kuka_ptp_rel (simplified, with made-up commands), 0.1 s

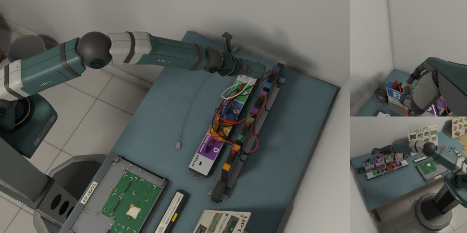R joints 52 64 58 7 52, 586 -623 249, 60 -1 -80, -2 -100 -1, 2, tips 18 34 106, 18 57 108, 6 45 63. Torso joints 768. Base. Camera -191 -792 1431, 37 26 -89, 45 -89 -7

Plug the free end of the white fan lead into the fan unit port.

PTP_REL {A1 0.67, A2 4.51, A3 -7.29, A4 2.67, A5 -0.42}
GRIP(0.0)
